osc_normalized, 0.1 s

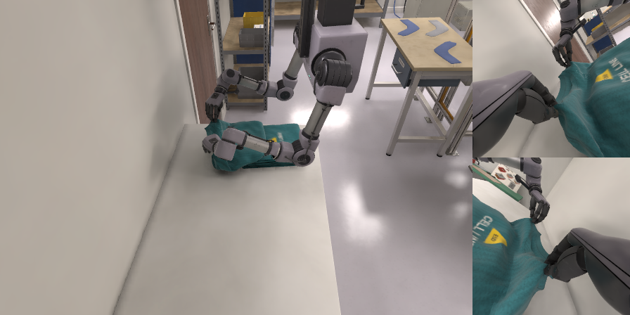R 511 -123 928, 18 38 -91, 40 82 42, 0, tips 14 40 125, 21 52 126, 5 53 127, -11 47 122, -28 48 110. L 509 122 930, 18 -38 -91, -39 82 -42, 0, tips 14 -39 125, 21 -54 127, 5 -53 127, -11 -47 122, -28 -48 109. Base. Camera 377 1218 1868, 2 -74 -67, -100 3 -6

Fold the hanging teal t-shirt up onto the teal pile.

[-0.044, 0.001, 0.048, 0.039, -0.017, -0.019, 1.00, 0.000, 0.000, 0.000, 0.000, 0.000, 0.000, 0.000, 0.000, 0.000, 0.000, 0.000, 0.000, 0.000, 0.000, 0.000, -0.042, 0.001, 0.044, -0.040, -0.023, 0.024, 1.00, 0.000, 0.000, 0.000, 0.000, 0.000, 0.000, 0.000, 0.000, 0.000, 0.000, 0.000, 0.000, 0.000, 0.000, 0.000, 0.000, 0.000, 0.000]
